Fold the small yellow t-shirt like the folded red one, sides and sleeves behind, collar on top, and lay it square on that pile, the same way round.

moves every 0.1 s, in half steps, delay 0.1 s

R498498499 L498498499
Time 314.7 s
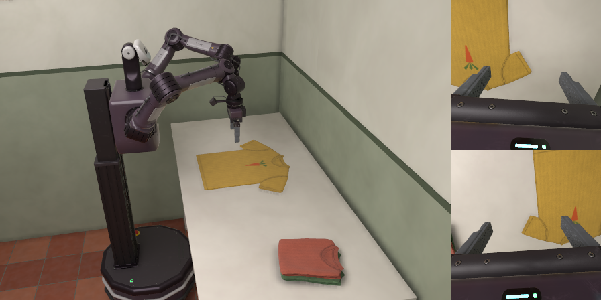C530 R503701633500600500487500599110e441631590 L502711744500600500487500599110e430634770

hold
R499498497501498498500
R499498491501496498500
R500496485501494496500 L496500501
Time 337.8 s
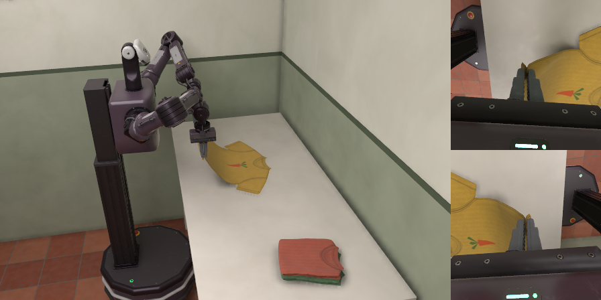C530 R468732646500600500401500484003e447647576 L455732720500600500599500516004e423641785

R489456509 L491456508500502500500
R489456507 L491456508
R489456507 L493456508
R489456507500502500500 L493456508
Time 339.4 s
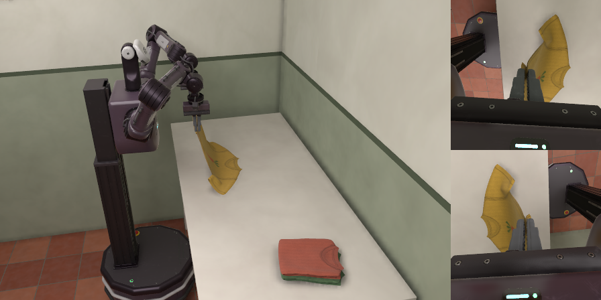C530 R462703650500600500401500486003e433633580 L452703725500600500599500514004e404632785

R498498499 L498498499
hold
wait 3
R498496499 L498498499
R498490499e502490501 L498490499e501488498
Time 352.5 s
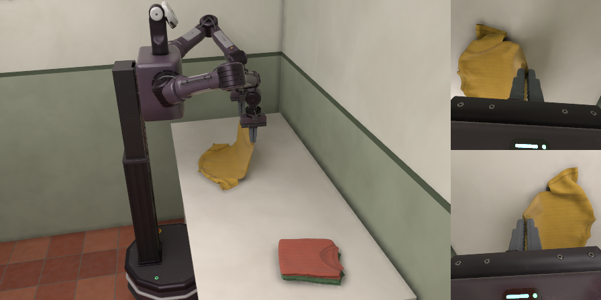C530 R524723659500600500401500487003e499623596 L513723734500600500599500514004e472622788

hold
hold
hold
hold
hold
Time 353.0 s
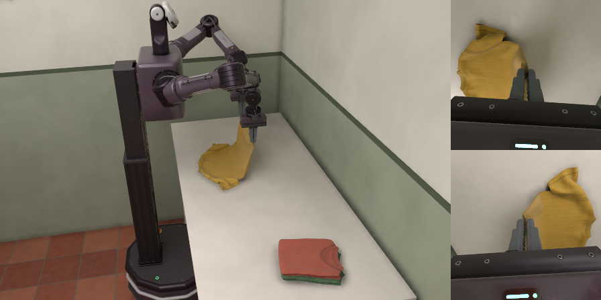C530 R524723659500600500401500487003e499623595 L513723734500600500599500514004e473622788

hold
R500500500 L502500501
R504504499 L506504502
R510508501 L510508501
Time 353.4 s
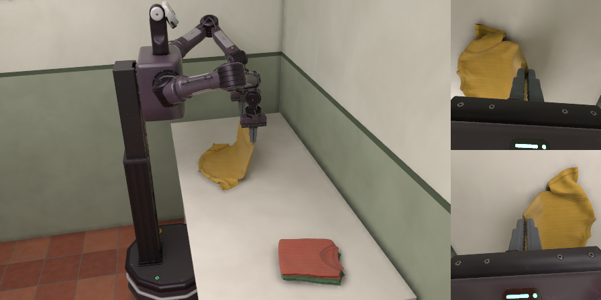C530 R524723659500600500401500487003e499623596 L514723734500600500599500514004e473622788

R516512503 L516512501
R522518503 L522518503
R529522503 L528522505500502500500
R535528503 L534528505
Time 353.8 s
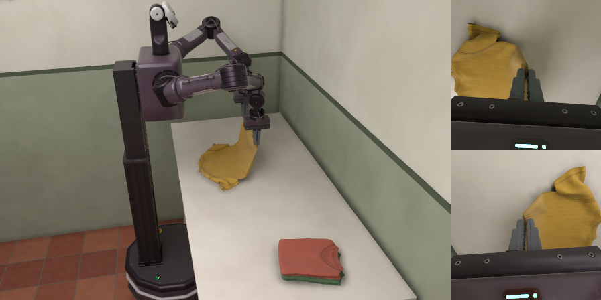C530 R529727660500600500401500487003e501625598 L518727734500600500599500514004e475624786

R536532505 L538532506
R538536506 L539536504
R541540504 L541538504
R539540504 L538540506e526538479
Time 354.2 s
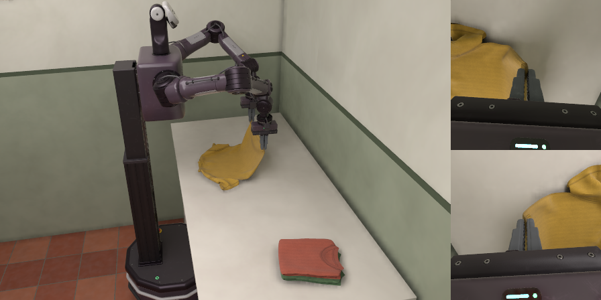C530 R537735661500600500401500487003e505629602 L527735735500600500599500513004e480628782

R536540505 L536540505e526546479
R536540505 L534540505e525540474
R534540505e514542528 L534540505e524532472
R530540503 L532540504e522532469
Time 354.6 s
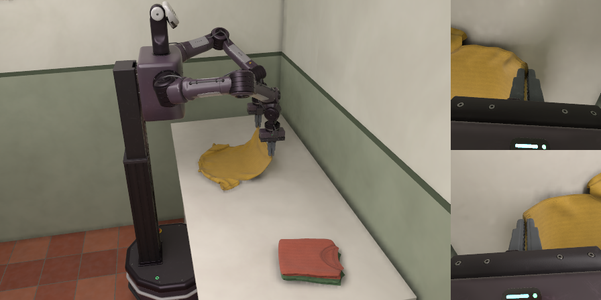C530 R546744662500600500401500487003e508635609 L536744737500600500599500513004e485636778

R529540503 L530540503
R529538503 L528540505
R528538505 L526538504e515544478
R528536505 L526536504e514544475
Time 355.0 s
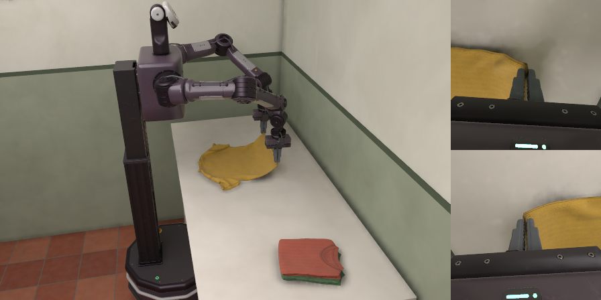C530 R553753663500600500401500487003e510643614 L543753738500600500599500513004e489642773

R526536504 L526536504e515538467
R524534503e503548530 L527532502e515536465
R525530502 L526530504
R523530499 L524530503
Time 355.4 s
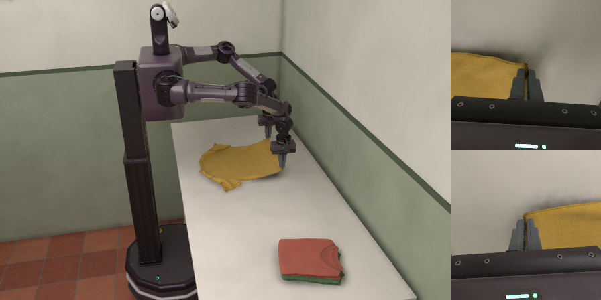C530 R560762664500600500401500487003e512651620 L549762739500600500599500513004e492651767

R524526503 L522528503e510546463
R522524505 L520524502
R520520504 L518520504
R516516501e494536538 L516514503
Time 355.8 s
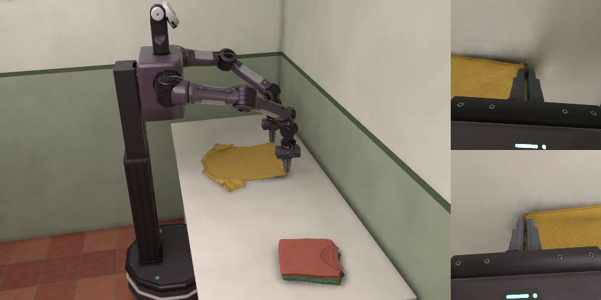C530 R565768665500600500401500487003e512657628 L555768739500600500599500513004e493658761

R515510500e492536533 L514510502
R509508499 L510508501
R506504500 L506504500
R502502501 L504502501
